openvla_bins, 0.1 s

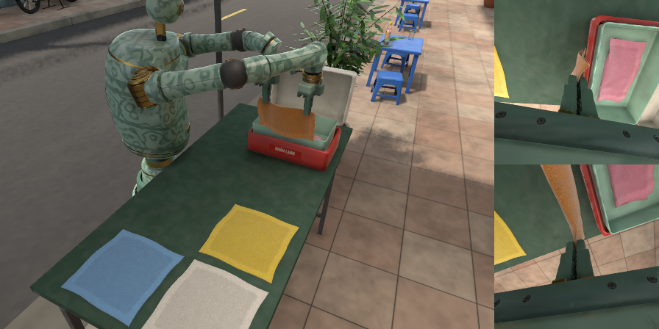R 222 -196 1233, -2 80 59, 56 -48 67, 3. L 74 -254 1310, -2 81 59, 56 -48 68, 3. Base. Camera 854, 2 -81 -59

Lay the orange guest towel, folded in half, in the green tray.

128 128 128 128 128 128 6 128 128 128 128 128 128 3 135 140 135
